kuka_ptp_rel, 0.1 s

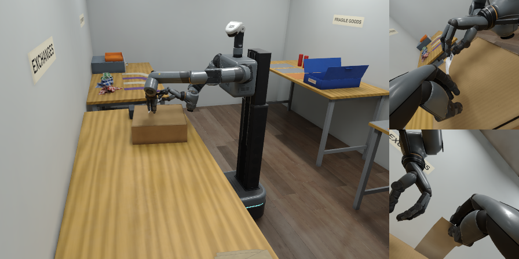R joints 35 27 -67 101 -59 -80 94, 585 7 240, 89 -10 -44, 44 -6 90, 0, tips 17 42 122, 24 53 124, 6 53 124, -12 46 119. L joints 86 50 -82 65 139 -69 -73, 647 122 205, -1 -7 -100, 10 99 -7, 15, tips 17 -31 123, 25 -62 125, 6 -62 124, -14 -63 121. Torso joints 668. Base. Camera 899 1868 860, -26 -87 -41, -96 28 1

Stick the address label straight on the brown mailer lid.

R: PTP_REL {A1 0.05, A2 -0.07, A3 0.01, A4 -0.17, A5 0.02, A6 0.06, A7 0.06}
L: PTP_REL {A1 -0.01, A2 -0.10, A3 0.10, A4 -0.39, A5 0.00, A6 -0.27, A7 -0.14}
L: GRIP(14.4)
